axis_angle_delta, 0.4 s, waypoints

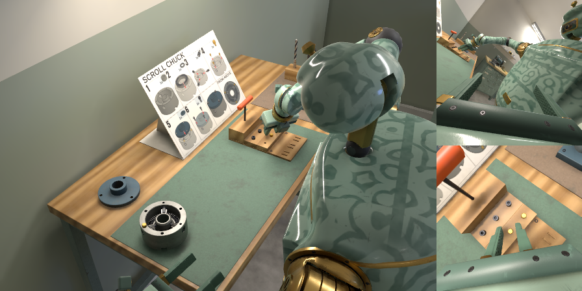R 360 -562 47, 34 -37 -87, -73 -68 0, 27. L 300 109 175, -41 -89 21, -75 46 47, 110. Base. Camera 51 568 897, 32 -72 -62, -92 -39 -2

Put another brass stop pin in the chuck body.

right position: -0.1 0.0 -0.8; rotation: 0.43 0.53 0.73 1.0
left position: 0.0 0.0 0.0
base: 0.0 0.0 0.0
